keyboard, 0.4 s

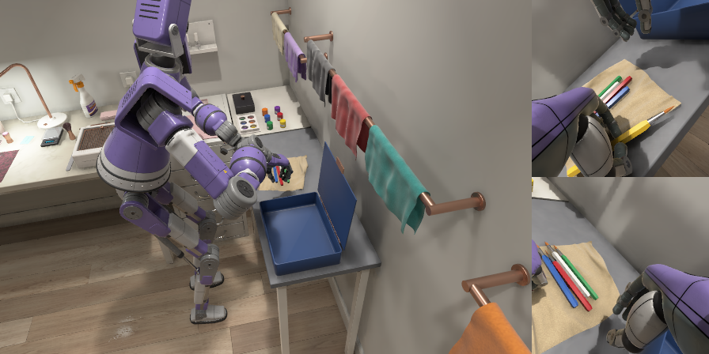R -14 948 1091, 0 100 0, 87 0 49, 22, tips 15 28 125, 21 65 126, 4 66 125, -12 66 122. L -107 1029 1218, 0 100 -1, -99 0 14, 2, tips 18 -34 106, 18 -57 108, 6 -44 64, -10 -42 58. Base. Camera 1757, -4 65 76, 100 6 0

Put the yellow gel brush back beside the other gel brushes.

R> x1 L> r10 x2
